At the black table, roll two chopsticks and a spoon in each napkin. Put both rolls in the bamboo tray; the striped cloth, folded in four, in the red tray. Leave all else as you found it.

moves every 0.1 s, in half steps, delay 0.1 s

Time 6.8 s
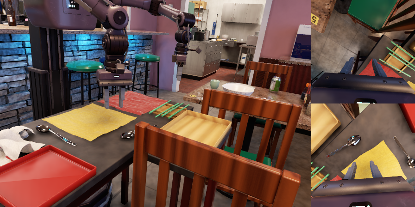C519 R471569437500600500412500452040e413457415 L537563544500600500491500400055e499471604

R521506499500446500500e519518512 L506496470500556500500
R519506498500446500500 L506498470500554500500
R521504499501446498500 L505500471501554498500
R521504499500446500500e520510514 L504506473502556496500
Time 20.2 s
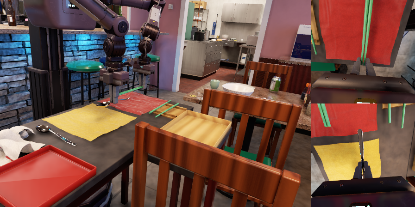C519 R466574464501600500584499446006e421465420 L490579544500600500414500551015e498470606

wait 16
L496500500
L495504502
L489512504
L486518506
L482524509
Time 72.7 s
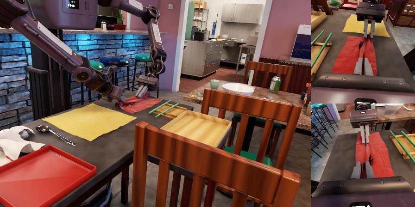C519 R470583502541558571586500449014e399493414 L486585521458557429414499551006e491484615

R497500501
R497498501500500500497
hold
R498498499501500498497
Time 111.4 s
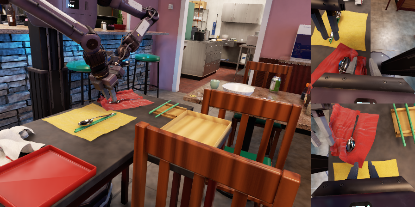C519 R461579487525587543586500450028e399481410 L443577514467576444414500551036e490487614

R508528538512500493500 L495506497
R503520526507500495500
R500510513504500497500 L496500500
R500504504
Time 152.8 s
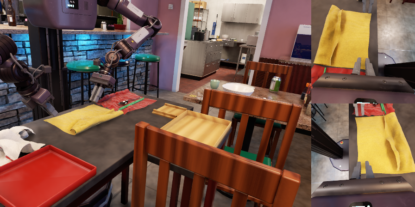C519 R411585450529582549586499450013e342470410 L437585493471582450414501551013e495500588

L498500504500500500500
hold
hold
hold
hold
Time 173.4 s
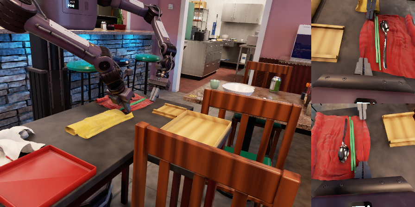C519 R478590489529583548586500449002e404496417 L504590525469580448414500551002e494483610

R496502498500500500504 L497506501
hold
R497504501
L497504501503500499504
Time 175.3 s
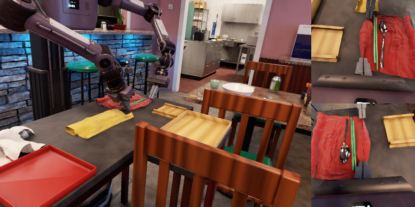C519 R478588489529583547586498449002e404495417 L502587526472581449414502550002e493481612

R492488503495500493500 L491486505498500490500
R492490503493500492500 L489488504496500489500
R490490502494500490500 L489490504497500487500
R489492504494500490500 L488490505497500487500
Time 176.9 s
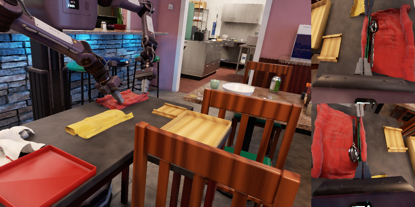C519 R470583493551581530581466453002e395496414 L493582532500581441419535547002e482476628

R486500506493500492500 L485502508497498492500
R487500505493502492500 L486502506496500489500
R487502505495502493500 L484504505497500492500
R486502506496500494500 L486504506498500495500
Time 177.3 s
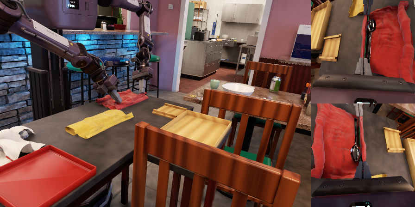C519 R467584495556579525579459454002e394497414 L490583533505579439421541546002e480476630

R488502505496500496500 L485506508498500495500e503496499
R488504505497500496500 L486508506498500495500e508498493
R488504505497500496500 L485506504497500496500e516494486
R487504505497500496500 L484506505499500497500e522488482
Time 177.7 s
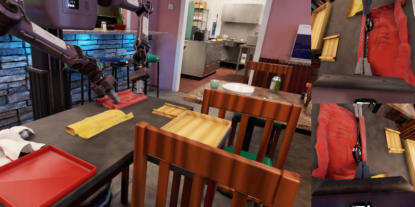C519 R465585496558578523578456455002e394499415 L487585535508578438423544545002e480475630

R487504505 L488506507499500497500e523488480
R489502504499500497500 L488506507499500497500e517494484
L493504505499500497500e509498491
R495500502499500497500 L495502502e506502492
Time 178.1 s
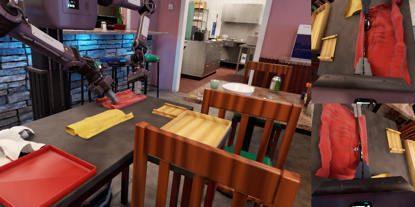C519 R463585497560577522577454456002e393500415 L485586536509577437424546545002e484473627

L495500502e505500494
hold
hold
hold
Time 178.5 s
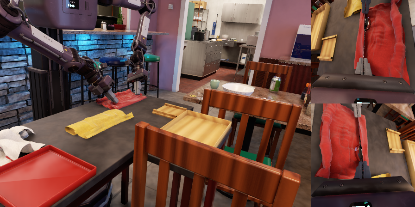C519 R463585498560577522576453456002e393500415 L484587537509577437424546545002e485473626

hold
R496500500
R495500502502500501500 L495500502502498501500
R491500505 L492500503503498504500e496502504
R489500504 L489500504504500506500e492504507
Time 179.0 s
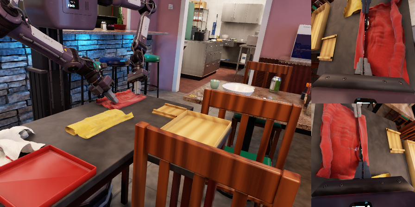C519 R463586498560577522576453456002e393500415 L484587537509577437423546545002e485473626

R488500505502500501500 L488500505504500506500e493504505
R488500505 L491500505504500506500e496500504
R489500504 L492502503e497504501
L495500502501500503500e497504501
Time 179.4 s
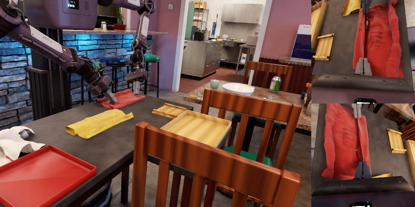C519 R461586499559577523577454455002e392500415 L482587538505579439421540546002e483473628

R496502500 L496500500e500502500
L498498499502500501500e500502500
hold
hold
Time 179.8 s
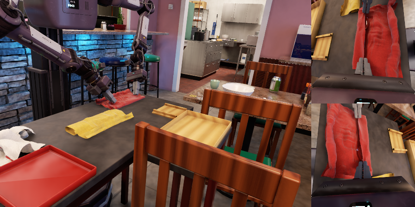C519 R460586499559577523577454455002e392501415 L482587538504580440420539546002e482474628

hold
R498498499502500501511 L497500501500500500511
hold
hold
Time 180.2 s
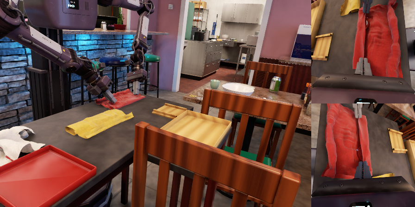C519 R460586499559577524577455455002e392501415 L482587538504580440420539546002e482474628

hold
L496498498
hold
hold
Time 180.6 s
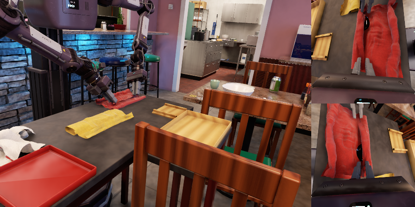C519 R460586499559577524577455455013e392501415 L482587538504580440420539546013e482474628

hold
R495498502 L495496502
R489498504501500503500 L494496504501502503500
R483494507503500508500 L487492509504502506500
R479490510505500512500 L482486513507500512500e482492518
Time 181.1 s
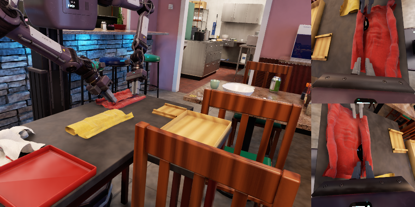C519 R460586500558578524577456455013e392501415 L481587538503580440420538547013e482473629

R476484513508500515500 L479478516510500516500e476492522
R473480514511500519500 L476474517511500519500
R473480514513500520500 L477478520511500519500
R473484514512500521500 L477480520510500516500
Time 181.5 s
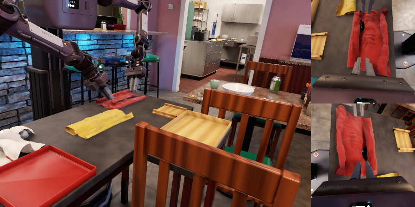C519 R455583503549582529582468452013e391499414 L477583542494584446417525549013e477471633

R471486519512500521500 L474484521510500516500
R467488522511500519500 L469488522509500518500
R467494522511500519500 L471494523508500515500
R469498522509500518500 L471500522507502512500
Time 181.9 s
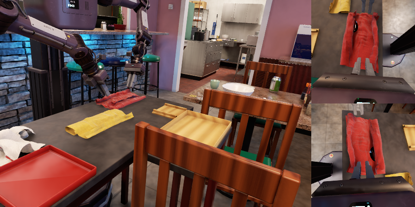C519 R449580506536586536585485450013e392498414 L472580547483586452414511550013e474469636

R472504520508500515500 L473504518506502510500
R476508517506500510500 L477508515505500507500
R483508512504500506500 L483506512
R490504506 L490504506
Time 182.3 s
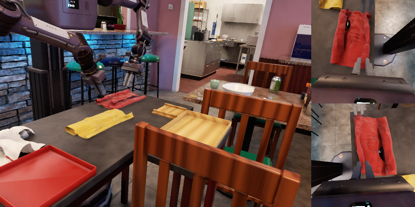C519 R443581511527587542586498449013e394499415 L467580551476587456414502551013e474469636

R496500500502500501500
R498500499
hold
hold
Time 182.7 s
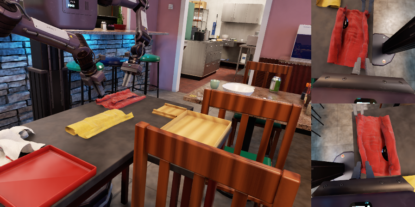C519 R442581512525587543586500449013e394499415 L465581552475587456414501551013e473469636

R496500498500500500506 L496500498499500502506
R496502500501500498500 L496502500
R497506501 L495506502
R497510501504500497500 L495508502499500502500
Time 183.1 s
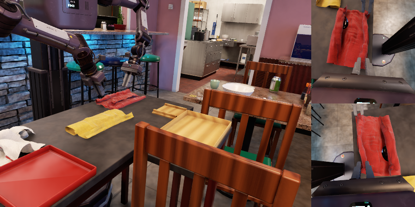C519 R442581512525587543586500449013e393500415 L465582552475586456414500551013e474469636

R496514500 L495512502496500503500
R496514498504500497500 L493514501496500503500
R497514501504500496500 L493514501496500503500
R496516500506500496500 L496514500496500503500
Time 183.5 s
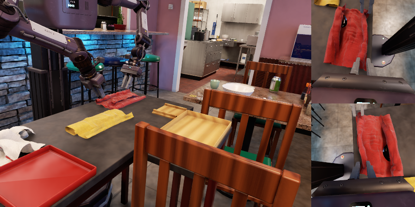C519 R442584512527585545586500449019e391501415 L465584552473585455414500551019e475470635

R496516498 L497516501496500503500
R498514499504500497500 L498516499496500503500
R499514502504500497500 L498514499
R496512500504500497500 L498510499497500501500
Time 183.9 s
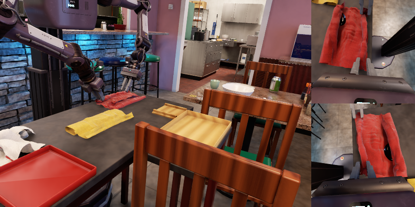C519 R442588512529583548586500449019e389502415 L464588552471583452414499551019e477472633

R496506500 L497506501
R498504499 L497504501
L498500499498500499500
hold
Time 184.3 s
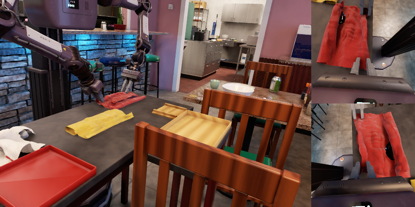C519 R442590512529582549586499449019e388503416 L464590553470582451414499551019e478473632

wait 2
L498500499
R498502499 L498502499
hold
R496504498 L497504501
hold
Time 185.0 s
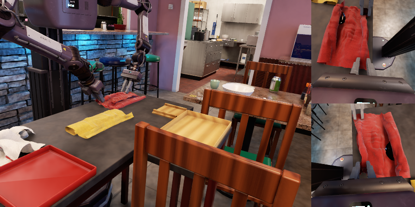C519 R442590512530582549586499449019e388503416 L464590552471582450414500551019e478473632

hold
R498504499
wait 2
R498504499500500500494 L497504501502500501494
hold
R496504498499500502500
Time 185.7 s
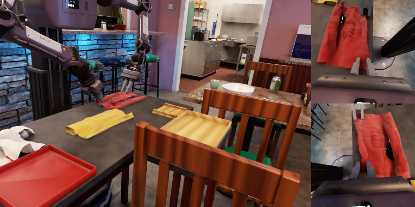C519 R442590512530581550586499449019e388503416 L464590552470582451414499551019e478473632

hold
R496504498499500502496
L497504501501500498496
R496504500500500500497
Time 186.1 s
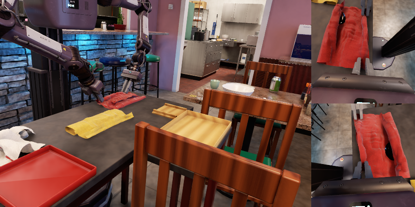C519 R442590512530582550586500449008e388503416 L464590552470582450414500551008e478473632

L497504501502500501497
R496504500499500502497
L498504499501500498497
hold
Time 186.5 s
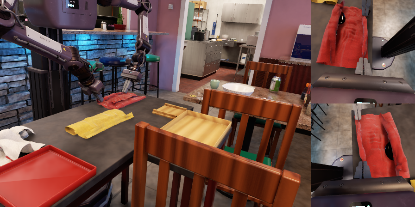C519 R442590512530582550586500449002e388503416 L464590552470582451414499551002e478473632

R496504500500500500504
L499504502500500500504
hold
hold
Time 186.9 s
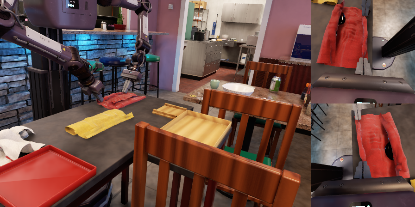C519 R442590512530581550586499449002e388503416 L464590552470581450414500551002e478473632

hold
hold
R496506500
hold
hold
R496504500
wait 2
R498504499
R498500499 L500500500
R499494497498498504500 L502492496503498499500
R504486496 L504482496
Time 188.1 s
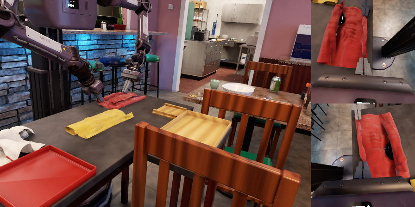C519 R442590512529582550586500449002e388503416 L464590552470582451414500551002e478473632

R506478496501500503500 L507474495504500502500
R504476496500500504500 L505472494505500503500
R505474494501500507500 L506472492506500505500
R507474495503500508500 L508472493506500505500
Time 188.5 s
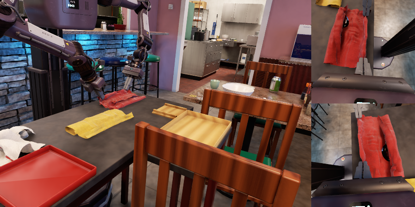C519 R444585511526583549586503450002e390501415 L466584551470583453414497550002e477471634

R510476494503500508500 L511474492506500505500
R512478493503500508500 L513476491507500508500
R512480493502498510500 L514476489507502508500
R513480491502498510500 L514478489507502508500
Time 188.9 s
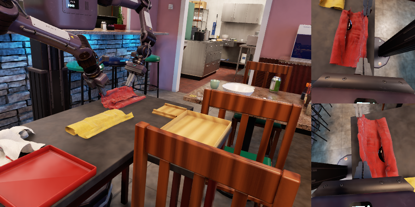C519 R446580510521583551586509450002e392498414 L469579549465583457414490550002e477470633

R512482490504500511500 L514480489507500508500
R513482491504500511500 L514480489509500509500
R514484489504500511500 L517482488510500507500
R517486488504500511500 L518486487510502507500
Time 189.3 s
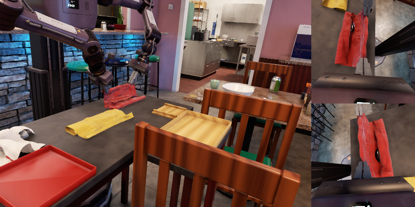C519 R450576508514584553585518451002e396495414 L473574547460583463415481549002e481470630

R517490488503498513500 L521490486509502509500
R520490487503498513500 L521490486509500509500
R520492487504500511500 L521492486507500508500
R517494488504500511500 L521492486507502508500
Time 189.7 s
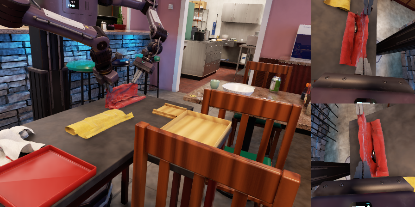C519 R455574505506583555583527452002e401493415 L478572544454583469417472548002e487471624

R517494488504500511500 L521494486507500508500
R518496487502500510500 L521498486507500508500
R520500487503498508500 L521502486507502508500
R520502487505498509500 L522504486506502505500
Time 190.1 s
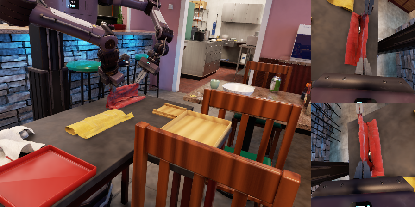C519 R459573502499582557581534453002e405492416 L483572541448581473419464547002e492472617

R520502487505500509500 L522504486506500505500
R518504487503500508500 L521504486505500507500
R517506488501500507500 L519506485504500504500
R517508488501500507500 L520510487504500504500
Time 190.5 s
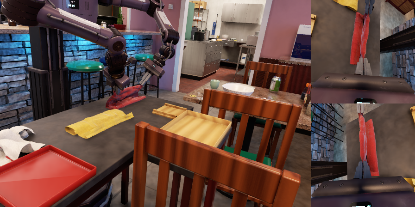C519 R464574499493580560579541454002e410491419 L489573538444580477422458546002e497473609

R517510488504498506500 L520514487504500504500
R517512488502498505500 L518516487504502502500
R517514488500500504500 L517516488504502502500
R514514489501500503500 L517516488504500502500
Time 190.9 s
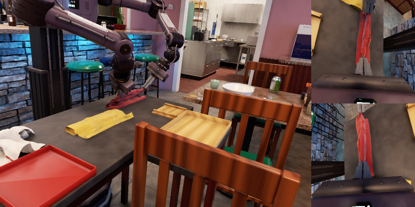C519 R468577497489579561577545455002e415491422 L494576535442579480423455545002e500475601

R513516491 L514518489
R511518492 L513520491
R509518491 L511522492
R507516495498500499500 L508520493
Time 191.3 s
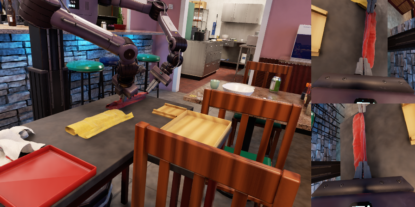C519 R472581495488578561577546456002e418492425 L498581533441579481423454545002e502477594

R504510497 L504512496499500497500
R499506497 L501504498
hold
hold
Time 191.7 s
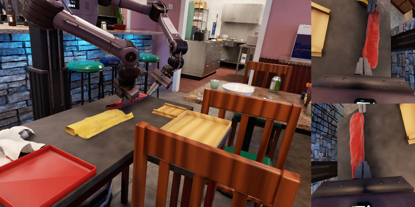C519 R473583494488579560577546455002e419493426 L499584532442579480423455545002e502479592

R498498499
hold
hold
L498500499
R498500499 L499500497
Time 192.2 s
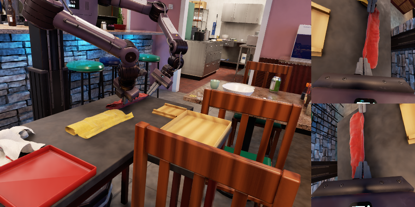C519 R473583494488579560577546455002e419493427 L499584532442579480423455545002e502479592

R502502496501500498500 L502502496
R504504496499500497500 L504504496498500499500
R507508495499500497500 L505506494
R507508495500500496500 L506506492498500499500
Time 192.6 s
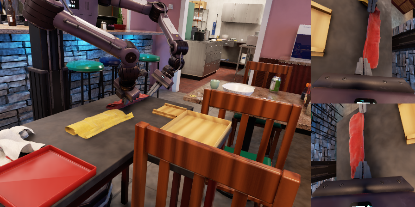C519 R474584493489579560577545455002e419493427 L500585531442579480423455545002e502480590

R505510494498500495500 L508508493497500496500
R505512494495500493500 L507510495496500494500
R504510497495500493500 L505508494496500494500
R502508496494500495500 L504506496498500495500
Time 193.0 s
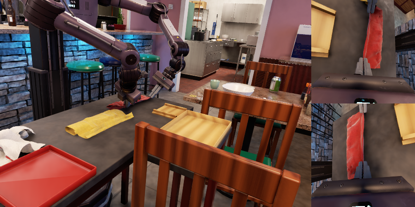C519 R476586492492581559579541454002e420493427 L502587530444580478422458546002e502481589

R500506496496500496500 L504504497497500496500
L501502498
R498500499 L498500499
hold
